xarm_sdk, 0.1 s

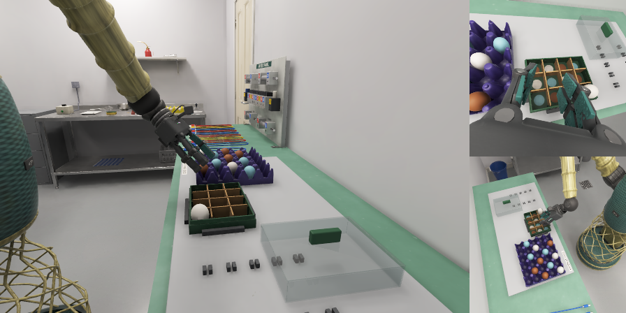R 677 -215 139, 59 -38 -71, -56 -83 -3, 50. Base. Camera 521 -870 355, 35 89 -30, 93 -36 0
arm.set_servo_cartesian([676.9, -215.0, 138.5, -177.7, -44.8, -35.9])
arm.set_gripper_position(381)
base.move(0.0, 0.0, 0.0)

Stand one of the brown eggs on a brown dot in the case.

arm.set_servo_cartesian([695.6, -154.3, 137.7, -178.3, -44.8, -26.1])
base.move(0.1, 0.0, 0.0)
